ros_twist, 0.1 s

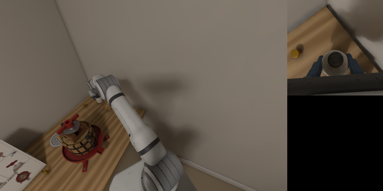R 831 151 67, 38 3 -93, 10 -99 1, 56. Base. Camera -3 112 765, 65 -34 -68, -46 -89 0

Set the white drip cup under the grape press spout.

twist: {linear: {x: -0.106, y: -0.024, z: 0.139}, angular: {x: 0.00, y: 0.00, z: 0.00}}
gripper: {position: 0.052}
cmd_vel: {linear: {x: 0.000, y: 0.000}, angular: {z: 0.00}}
